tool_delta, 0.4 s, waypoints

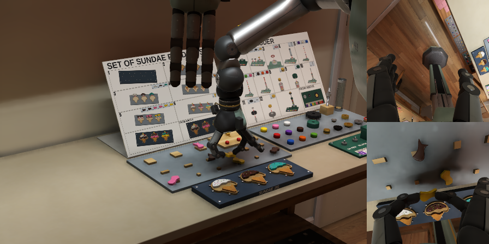R 156 713 1602, 5 100 0, 86 -5 51, 28, tips 0 -24 129, 23 99 132, 0 21 130, -23 97 134. L 23 258 935, 0 100 0, 4 0 100, 126, tips 0 76 145, 23 -74 147, 0 -74 147, -23 -74 147. Base. Camera 765, 1 36 93, 100 -4 0

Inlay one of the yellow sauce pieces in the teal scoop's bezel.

R438584504494504484498t500501500i500500500m500498499r500501499 L499500500500500500500 B500500500
